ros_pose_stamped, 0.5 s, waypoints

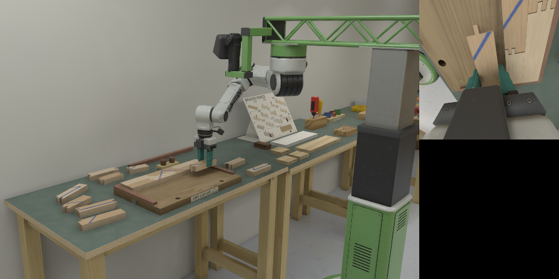R 651 138 77, 0 0 -100, 100 3 0, 41. Base. Camera -627 1423 677, 67 -69 -26, -72 -70 1
pose: {position: {x: 0.6509, y: 0.1384, z: 0.0772}, orientation: {x: -0.697, y: -0.717, z: 0.002, w: 0.001}}
gripper: {position: 0.0408}
base: {forward: 0.0000, left: 0.0000, turn_left: 0.000}

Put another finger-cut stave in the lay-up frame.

pose: {position: {x: 0.6506, y: 0.1326, z: 0.0704}, orientation: {x: -0.697, y: -0.717, z: 0.002, w: 0.001}}
gripper: {position: 0.0015}
base: {forward: 0.0000, left: -0.0002, turn_left: 0.000}
